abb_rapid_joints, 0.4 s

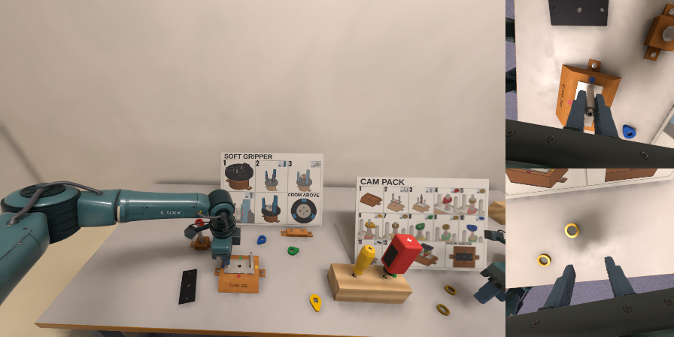R joints 92 80 -120 72 -81 63 -18, 383 -599 71, 0 -1 -100, 14 -99 1, 45. L joints 82 28 -103 95 -99 74 -21, 453 98 82, 0 -1 -100, 100 2 0, 14. Torso joints 493. Base. Head 3 31. Camera 119 4 595, 86 4 -51, 5 -100 0
T_ROB_R: MoveAbsJ [92.1,80.0,-120.4,72.2,-80.6,63.2,-18.0], vmax, fine, tool0;
T_ROB_R: g_MoveTo 44.8;
T_ROB_L: MoveAbsJ [81.9,28.4,-102.6,94.8,-98.7,74.0,-20.7], vmax, fine, tool0;
T_ROB_L: g_MoveTo 13.6;
Set_torso [493.1];
Set_base [0.0,0.0,0.0];
Set_head [2.6,30.8];

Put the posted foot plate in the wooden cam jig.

T_ROB_L: MoveAbsJ [81.8,28.4,-102.7,94.9,-98.9,74.0,-20.6], vmax, fine, tool0;
T_ROB_L: g_MoveTo 27.6;
Set_base [0.0,-0.1,0.0];
